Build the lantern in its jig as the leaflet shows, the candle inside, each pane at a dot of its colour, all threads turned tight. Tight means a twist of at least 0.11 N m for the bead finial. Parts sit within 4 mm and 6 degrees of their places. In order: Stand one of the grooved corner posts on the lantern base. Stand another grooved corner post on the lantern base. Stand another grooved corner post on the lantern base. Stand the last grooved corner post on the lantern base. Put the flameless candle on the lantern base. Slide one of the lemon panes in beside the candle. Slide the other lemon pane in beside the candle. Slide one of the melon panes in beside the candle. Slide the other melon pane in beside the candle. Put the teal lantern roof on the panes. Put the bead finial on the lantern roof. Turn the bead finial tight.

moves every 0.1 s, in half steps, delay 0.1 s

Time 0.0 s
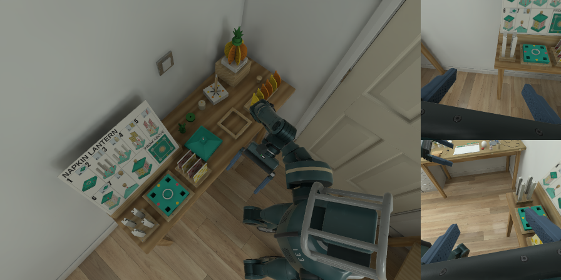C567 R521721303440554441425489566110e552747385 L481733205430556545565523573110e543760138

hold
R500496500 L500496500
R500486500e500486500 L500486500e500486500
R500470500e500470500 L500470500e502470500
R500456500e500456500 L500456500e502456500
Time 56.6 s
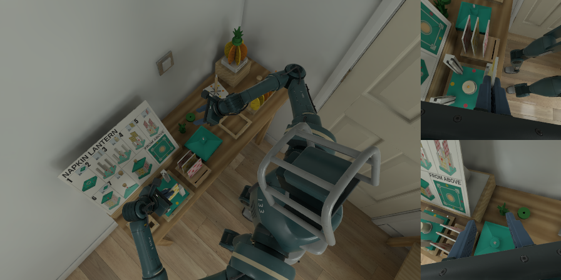C567 R482751382435575514520499598050e582723412 L457761302539581543574500432003e462740212

L500588500
L500572500500500500500
L500554500
L498534500
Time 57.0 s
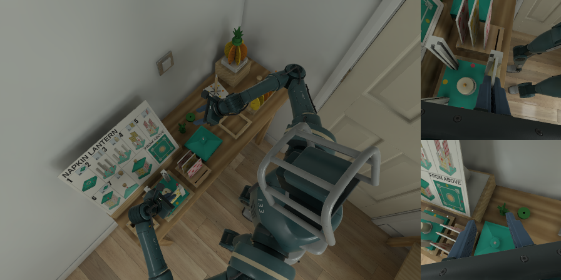C567 R482751382435575514520499598050e582723412 L457778302540581543574500432003e466746211

L500520500
L500508502
hold
L500500500
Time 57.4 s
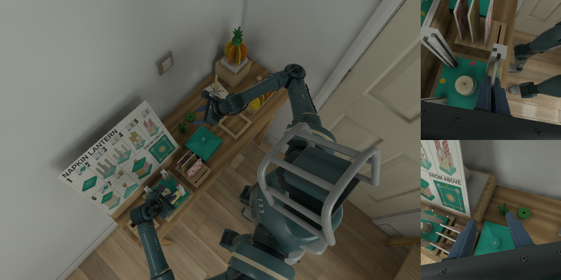C567 R482751382435575514520499598050e582723412 L457782302540581543574500432003e467748210

hold
L500500500500500500519
hold
hold
hold
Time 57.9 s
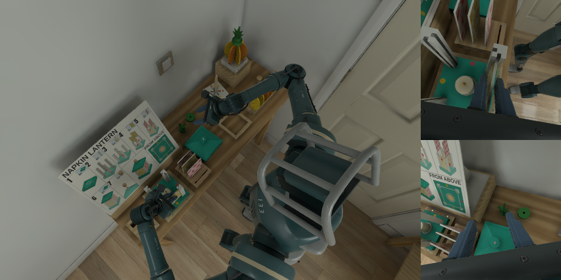C567 R482751382435575514520499598050e582723412 L457782302539581543574500432019e467748211

L500496500
L500474500
L500450500
L502428504
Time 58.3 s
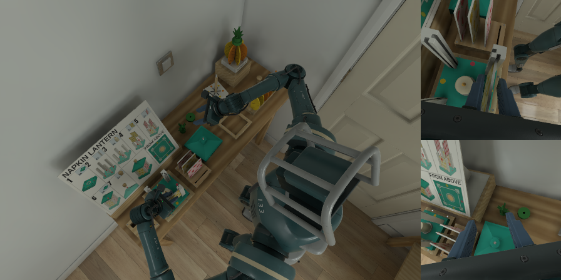C567 R482751382435575514520499598050e582723412 L457780302540581543574500432022e466748211

L505422514
L517444551
L532480588502500498500
L539506606
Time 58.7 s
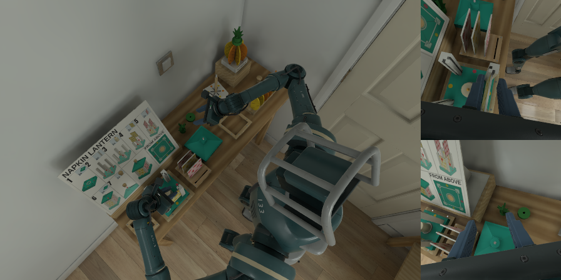C567 R482751381435575514520499598050e582723412 L458766307539581543574500433022e463743215

L537516608502500498500
L535528602
L533538594502498498500
L526536573
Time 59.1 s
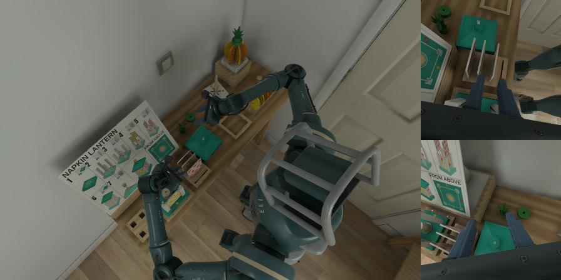C567 R482751382435575514520499598050e582723412 L466769329540580544573500432022e462746234

L517530551
L509516526
hold
hold
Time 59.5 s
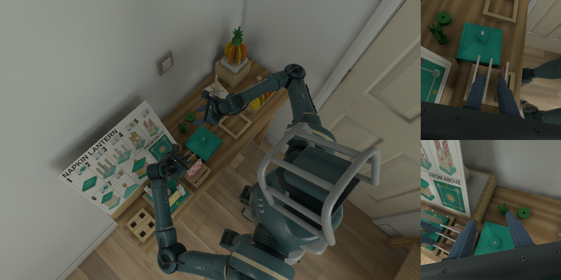C567 R482751382435575514520499598050e582723412 L470775340541580544574500433022e464748244

hold
hold
L506516506
L513532513
L515544515
